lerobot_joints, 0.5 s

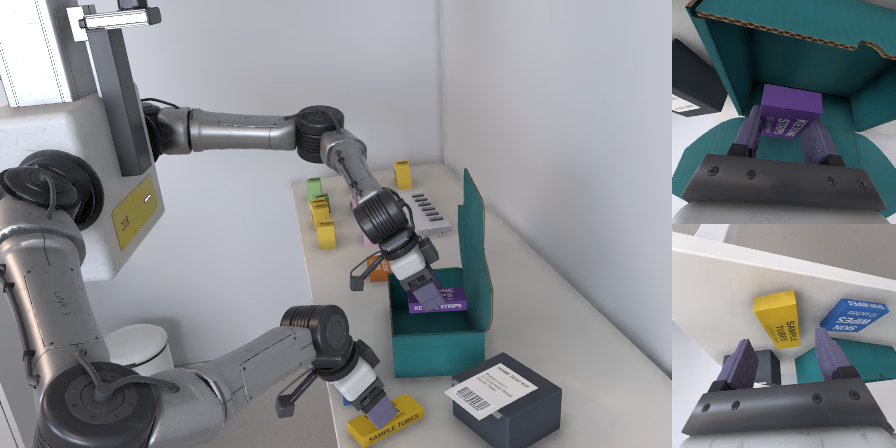R joints 55 60 -80 117 -129 57 -148, 474 -246 59, 37 23 -90, -52 86 0, 71. L joints 84 7 -102 82 58 -71 82, 598 -50 126, 46 -2 -89, 3 100 0, 49. Torso joints 346. Base. Camera 494 -984 657, -5 92 -38, 100 1 -10
{"right_j1.pos": 55.2, "right_j2.pos": 59.7, "right_j3.pos": -80.3, "right_j4.pos": 117.5, "right_j5.pos": -128.5, "right_j6.pos": 57.3, "right_j7.pos": -147.6, "right_grip.pos": 75, "left_j1.pos": 83.9, "left_j2.pos": 7.4, "left_j3.pos": -102.0, "left_j4.pos": 82.4, "left_j5.pos": 57.8, "left_j6.pos": -70.8, "left_j7.pos": 82.1, "left_grip.pos": 52, "t1.pos": 345.9, "forward.pos": 0.0, "left.pos": 0.0, "turn_left.pos": 0.0}

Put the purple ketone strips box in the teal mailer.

{"right_j1.pos": 54.4, "right_j2.pos": 58.3, "right_j3.pos": -80.6, "right_j4.pos": 115.4, "right_j5.pos": -129.3, "right_j6.pos": 56.4, "right_j7.pos": -147.9, "right_grip.pos": 65, "left_j1.pos": 81.7, "left_j2.pos": 7.0, "left_j3.pos": -102.8, "left_j4.pos": 80.9, "left_j5.pos": 55.9, "left_j6.pos": -69.4, "left_j7.pos": 82.4, "left_grip.pos": 48, "t1.pos": 345.9, "forward.pos": 0.0, "left.pos": 0.1, "turn_left.pos": 0.0}
